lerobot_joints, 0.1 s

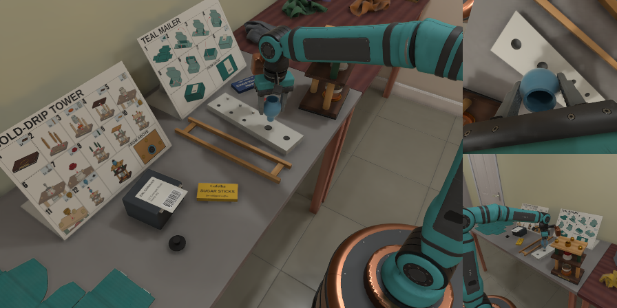R joints 6 1 109 0 70 34, 648 -59 100, -1 0 -100, 64 77 0, 59. Camera 209 736 821, 42 -55 -72, -80 -60 0
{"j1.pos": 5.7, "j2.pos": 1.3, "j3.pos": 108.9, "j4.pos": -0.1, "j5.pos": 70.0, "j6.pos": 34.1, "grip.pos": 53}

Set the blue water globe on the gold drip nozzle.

{"j1.pos": 8.5, "j2.pos": -0.2, "j3.pos": 105.0, "j4.pos": -0.1, "j5.pos": 75.4, "j6.pos": 31.3, "grip.pos": 45}
